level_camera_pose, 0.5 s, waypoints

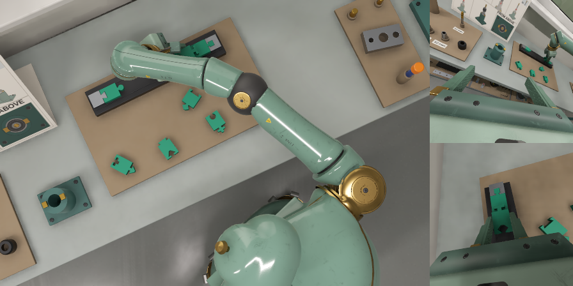R -96 1302 388, 56 77 30, 45 1 -89, 36. L -319 1131 -217, -27 55 79, 83 -27 48, 110. Base. Camera 1363, -1 99 12, 100 1 0
R476826347556577530545501411036 L420783196473555579583473548110 B500500500

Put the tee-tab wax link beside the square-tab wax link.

R476828347556577530545501411026
